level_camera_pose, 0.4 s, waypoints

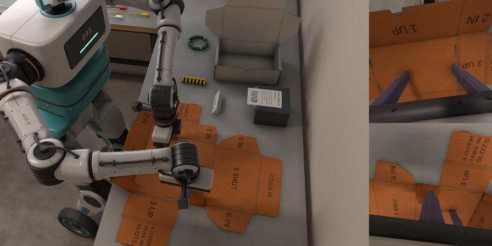R 13 978 524, 5 98 19, -97 0 22, 0. L -47 1025 694, 5 100 -1, 20 0 98, 116. Base. Camera 1040, 0 78 62, 100 0 0
R503745381505598519403500522000 L488756424505600499520500598116 B500500500

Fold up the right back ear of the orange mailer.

R506754389502599511403499523000 L488761424505600499520500598116
